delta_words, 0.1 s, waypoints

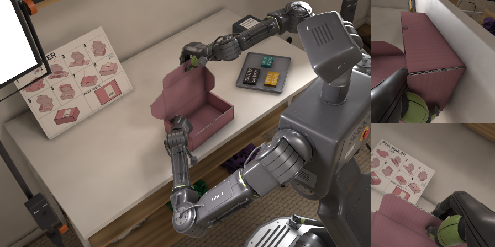R -84 960 1215, -40 90 15, -64 -39 66, 0, tips 16 40 123, 21 52 124, 4 51 125, -12 52 121, -28 53 110. L -146 1191 1108, -54 68 50, -67 0 -74, 4, tips 12 -35 123, 20 -54 124, 5 -55 123, -12 -56 121, -28 -55 109. Base. Camera 2017, -6 72 70, 100 9 0

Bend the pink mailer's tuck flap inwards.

R right 7 down 10 near 8 tipaway 14 tipleft 13t503524489i499489495m501493496r500497499l501496499 L left 1 down 11 near 2 tipright 1 close 4t506475489i501513494m500504498r500502499l502503499 B500500500
